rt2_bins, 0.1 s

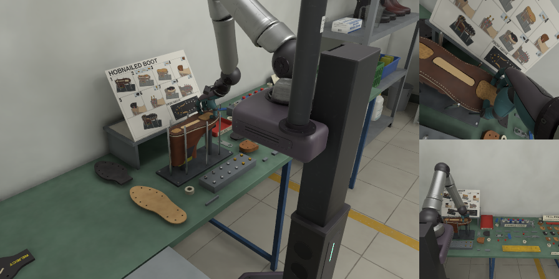R 497 -103 201, 0 0 -100, 100 0 0, 25, tips 17 19 107, 17 74 107, 6 45 63, -10 43 56, -22 42 51. Base. Camera -424 847 846, 60 -63 -49, -73 -69 0

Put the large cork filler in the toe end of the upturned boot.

0 128 128 128 128 128 128 229 128 128 128 128 128 128 128 128 128 128 128 128 128 128 128 128 128 128
